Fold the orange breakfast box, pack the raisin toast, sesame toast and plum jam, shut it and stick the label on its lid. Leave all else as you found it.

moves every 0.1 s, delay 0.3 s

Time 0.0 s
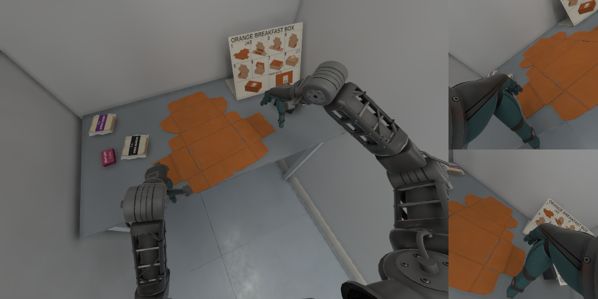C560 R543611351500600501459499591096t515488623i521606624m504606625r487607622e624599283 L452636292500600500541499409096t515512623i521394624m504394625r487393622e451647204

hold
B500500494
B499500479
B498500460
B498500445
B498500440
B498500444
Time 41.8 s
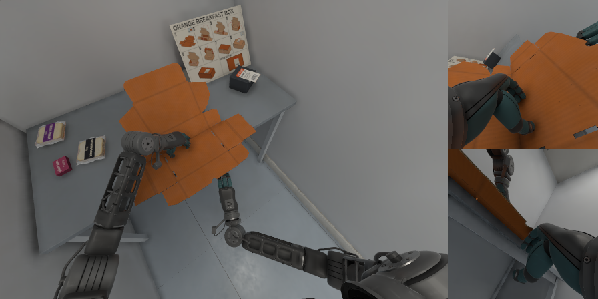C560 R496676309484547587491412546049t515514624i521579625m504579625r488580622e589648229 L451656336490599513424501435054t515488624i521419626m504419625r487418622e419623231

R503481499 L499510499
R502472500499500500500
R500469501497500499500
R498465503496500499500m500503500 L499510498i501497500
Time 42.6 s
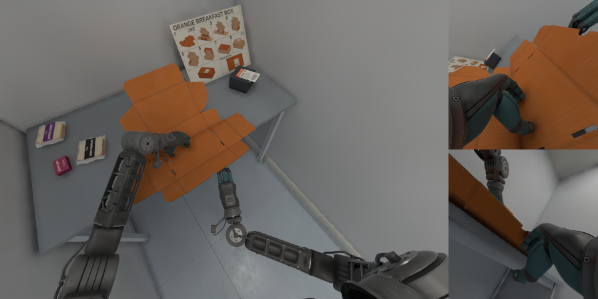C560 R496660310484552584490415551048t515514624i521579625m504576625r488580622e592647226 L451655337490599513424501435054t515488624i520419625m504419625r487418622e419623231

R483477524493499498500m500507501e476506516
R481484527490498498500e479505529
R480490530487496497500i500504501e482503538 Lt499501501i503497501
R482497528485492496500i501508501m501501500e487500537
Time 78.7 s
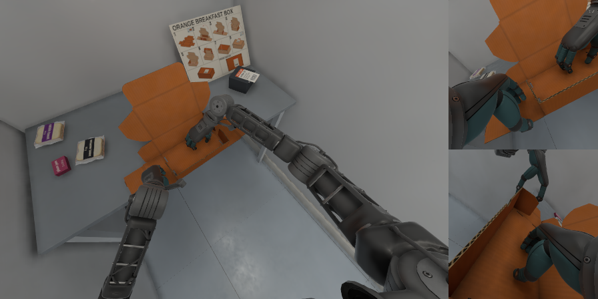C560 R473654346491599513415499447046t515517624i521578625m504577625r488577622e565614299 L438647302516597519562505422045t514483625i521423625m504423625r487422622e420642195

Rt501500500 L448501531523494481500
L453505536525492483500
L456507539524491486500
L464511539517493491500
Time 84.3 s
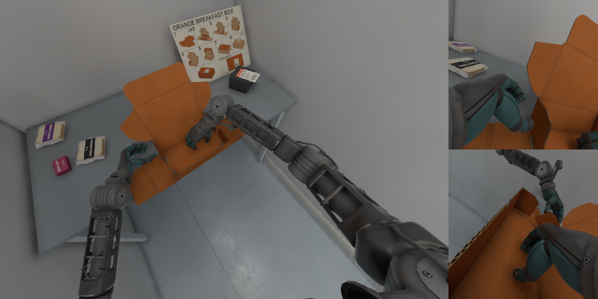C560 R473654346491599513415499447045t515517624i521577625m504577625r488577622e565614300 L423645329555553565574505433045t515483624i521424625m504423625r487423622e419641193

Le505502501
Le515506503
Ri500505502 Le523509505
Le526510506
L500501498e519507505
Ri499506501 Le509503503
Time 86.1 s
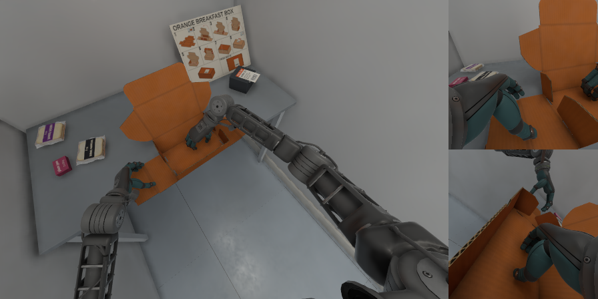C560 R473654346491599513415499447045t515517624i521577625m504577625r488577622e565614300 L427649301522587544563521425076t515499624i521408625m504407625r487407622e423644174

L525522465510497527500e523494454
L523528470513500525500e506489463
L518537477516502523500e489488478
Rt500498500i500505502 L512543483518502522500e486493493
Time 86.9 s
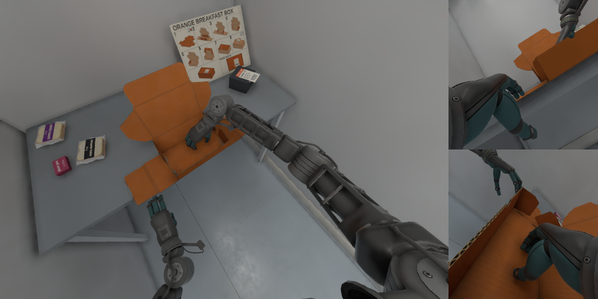C560 R473654346491599514415500447045t515517625i521576625m504577625r488577622e565614300 L444668277461563567533578446076t515499624i521408625m504407625r487407622e430641151

L486492523
L494478510499500499500
L501468499494500496500
Ri500506500 L503464498490500494500
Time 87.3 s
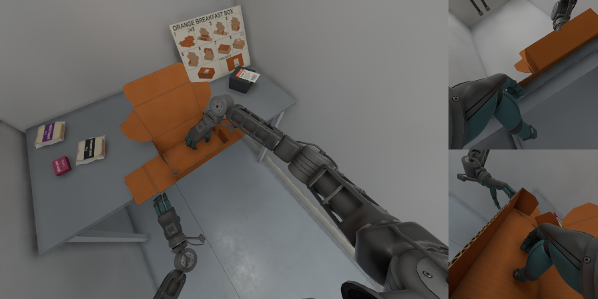C560 R473654346491599513415499447045t515516625i521577626m504577625r488577622e565614299 L439676288456548576524588459076t515499624i521408625m504407625r487407622e430645163

L506462501485500492500
L509462505482500489500m499497500e516505501
L511464508480501486500e513507514
L511468509479503483500i500497500m500499500e505508526
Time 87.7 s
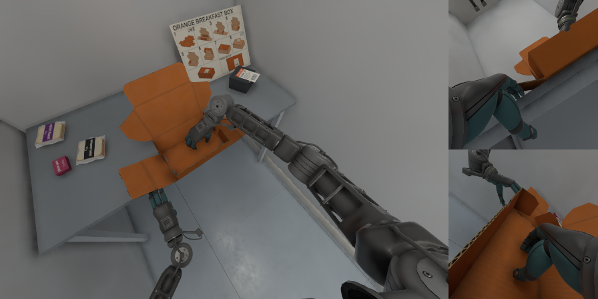C560 R473654346490599513415499447045t515517625i521577626m504577625r488577622e565614300 L439664289459557571529582451076t515499624i521408625m504409626r487407622e432644159

Ri501505501 L510473508479506480500m500501500
L508477508480509478500
L504481508482510476500i500498499
Rt500500499 L502484507484511475500
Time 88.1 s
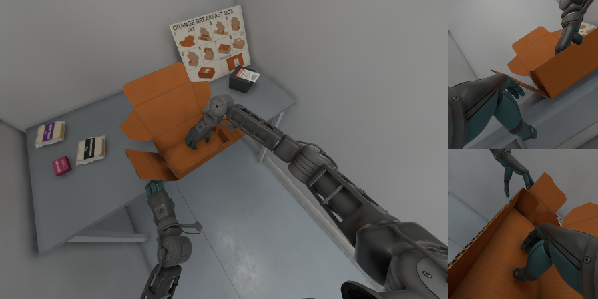C560 R473654346491599514415499447045t515517625i521577625m504577625r488577622e565614300 L444651292475581553542558430077t515499624i521408626m504406626r487407622e435647167

L499487507487512476500
L496488507490514478500
L491489507498519485500
Ri500505501 L487490507507524494500i501499500
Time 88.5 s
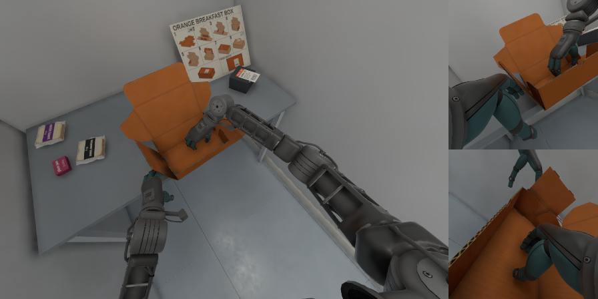C560 R473654346491599514415499447045t515517624i521577625m504577625r488577622e565614300 L447644294510594533545525414077t515499624i521407625m504407626r487407622e431647180

Rt500500501 L485492506513526500500
L484492506515527502500i501499500
R502514498i500505502 L484492507515527502500
L483491508515527503500
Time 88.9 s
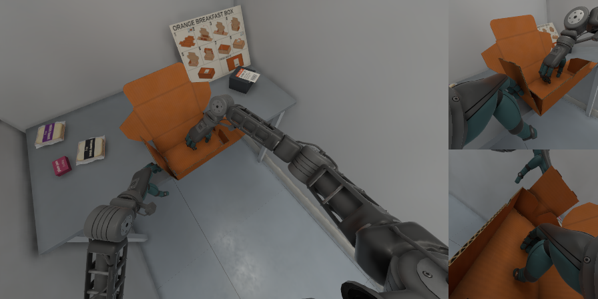C560 R473654346491599513415499447045t515517624i521577625m504577625r488577622e565614299 L443640298532591527522520405077t515499624i520407625m504407626r487407622e420643182

L484486510515526504500
L485481513514526507500e481485523
L487477516513527509500e486486534
L488477517513527510500
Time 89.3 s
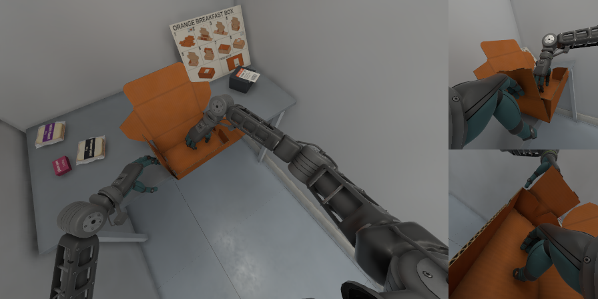C560 R473654346491599513415499447044t515517625i521576626m504577625r488577622e565614300 L437636302540586532486540409077t515499624i521407625m504407626r487407622e407635182

Ri500506501 L491483512510519507500i501499501
L496492505505509503500
Li500499500
Ri499506501
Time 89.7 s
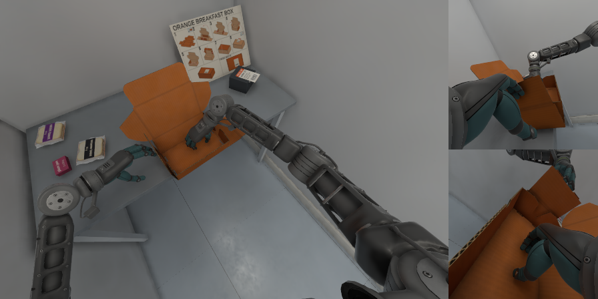C560 R473654346491599513415499447044t515517625i521576626m504577625r488577622e565614299 L432627308541585533451551430077t515499624i521407625m504407626r487407622e402630195

hold
Ri500506500
hold
Ri500507500 L500501498
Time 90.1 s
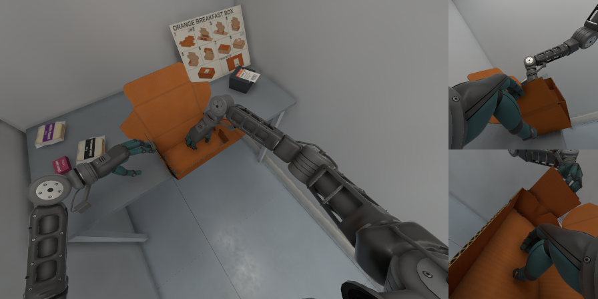C560 R473654346491599513415499447044t515517625i521576626m504577625r488577622e565614300 L431626309542585533448552433077t515499624i521407626m504407626r487407622e402630196

Ri500506501
hold
hold
R502490499t499490499i500515500m500508500r500509500 Li499500500
R503466500t499475499i500530498m500520501r500519500
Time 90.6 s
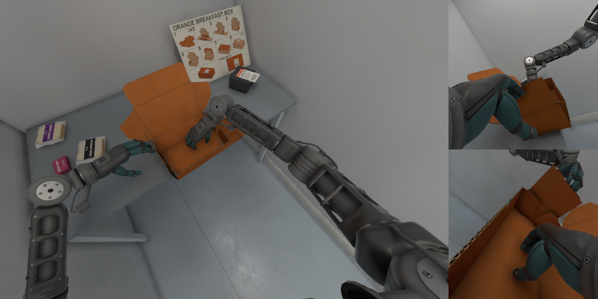C560 R473654346491599514415500447045t515517625i521577625m504577625r488577622e565614300 L431626309542585533448552433077t515499624i521407625m504407626r487407622e402630196

R501444502t500470498i500533495m500527501r500527500 L500501499
R502439505499501499500t501480498i500515498m500521500r500520499
R504446506492504502500i500501500r500511499
R506457506485508505500i500495502 Li501499500
R508476507478511507500i500497501
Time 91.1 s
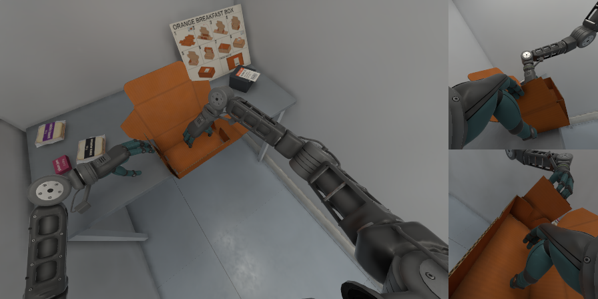C560 R474640347493599514415502448096t515491624i521610622m504600626r488601622e565608303 L431626309542585533448552433077t515499624i520407626m504407626r487407622e402630196

R509490508475513507500
R509499509473514508500
R509501508473514508500
R509502508474514508500e504507497
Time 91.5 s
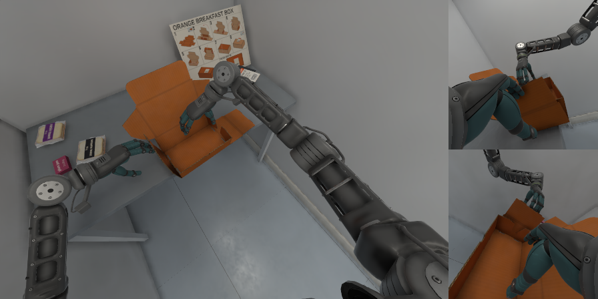C560 R476625348486599493410485459096t515488623i521606624m504607625r488607621e564605305 L431626309542585533448552433077t515499624i521407626m504407626r487407622e402630196

R509501507474513508500
R510501508474514508500 Li500501500
R509502507473514509500
R509502506473514509500
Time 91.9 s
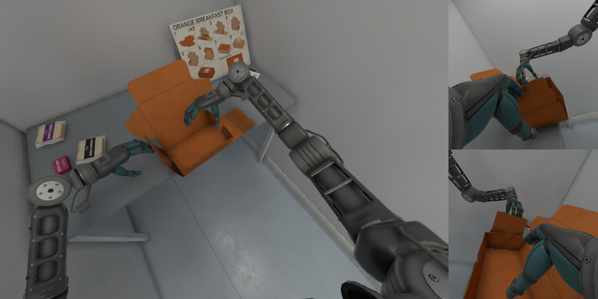C560 R479624350471588462408464487096t515487623i521606624m504607625r488607621e565608303 L431626309542585533448552433077t515499624i521407626m504408626r487407622e402630196

R509503505474513508500
R510502506474514508500
R510502506474514508500 Lm501499500
R509503505473514508500
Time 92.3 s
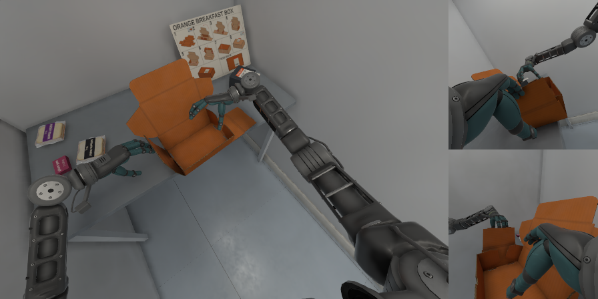C560 R482624352452564440413454520096t515487623i521606624m504607625r488607621e567614300 L431626309542585533448552433076t515499624i521408626m504408626r487407622e402630196

R509503504473513508500
R509504503473514509500
R508506503475513508500 Lm499500500
R506515502481510506500e508518481
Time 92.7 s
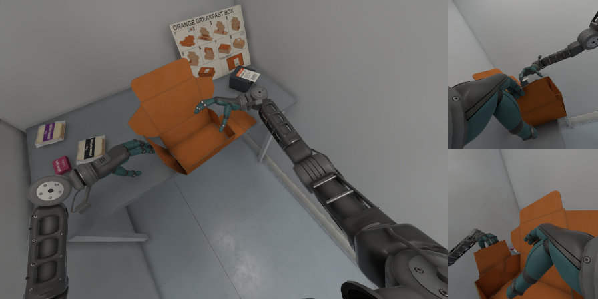C560 R485624354434534433425459552096t515487623i521606624m504607625r488607621e571623293 L431626309542585533448552433077t515499624i521408626m505407626r487407622e402630196

R504521501488506504500e503511487
R502517501494503502500
hold
hold
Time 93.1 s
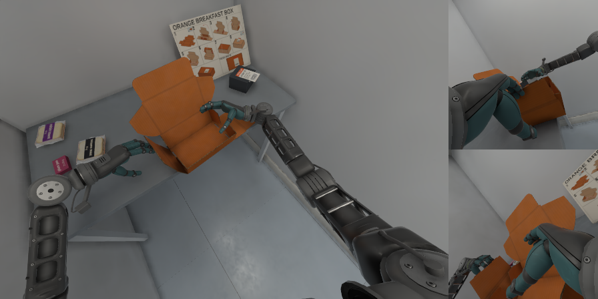C560 R488626355422507438439471574096t515487623i521606624m504607625r488607621e575630285 L431626309542585533448552433076t515499624i521408626m504407626r487407622e402630196

hold
hold
hold
Lm501499500
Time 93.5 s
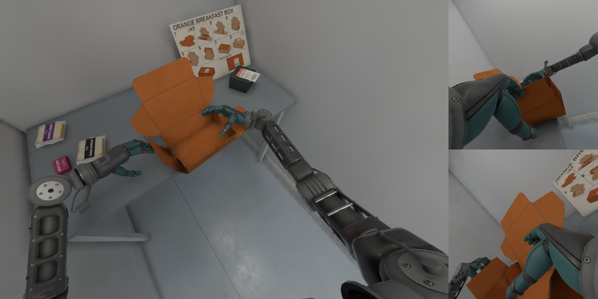C560 R488629356421504439440473576096t515487623i521606624m504607625r488607621e574631284 L431626309542585533448552433076t515499624i521408626m504407626r487407622e402630196

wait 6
Lm499500500
hold
hold
hold
hold
hold
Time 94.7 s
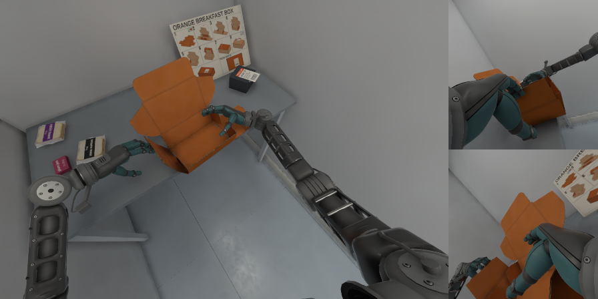C560 R488629356421504439440473576096t515487623i521606624m504607625r488607621e574631285 L431626309542585533448552433076t515499624i521408626m504407625r487407622e402630196

Lm500500499
hold
hold
Lm500499500
hold
hold
hold
Lm501499501
hold
hold
hold
hold
Lm499500500
hold
hold
Lm500500499
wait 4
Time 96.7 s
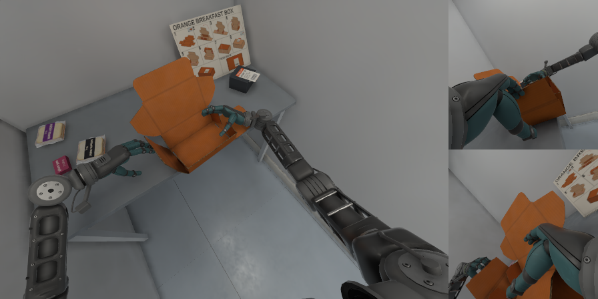C560 R488629356421504439440473576096t515487623i521606624m504607625r488607621e574631285 L431626309542585533448552433076t515499624i521408626m504407625r487407622e402630196

Lm500500501
hold
hold
hold
hold
hold
Lm501499499
hold
hold
hold
Lm499500501
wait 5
Lm500500499
hold
hold
R507501509500499500500 Lm500499500
R514501518500497501500
R518500524501496501500
R516500522
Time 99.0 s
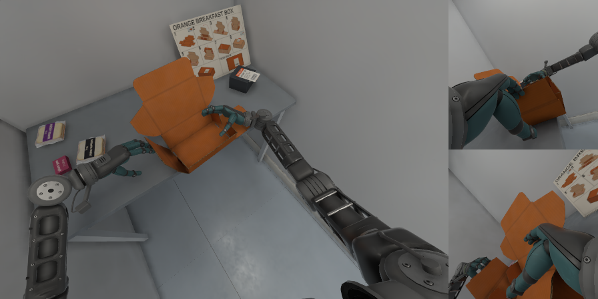C560 R488629356421504439440473575096t515487623i521606624m504607625r488607621e574630285 L431626309542585533448552433076t515499624i521408626m504408625r487407622e402630196

R510501513500498500500
R504501504
hold
hold
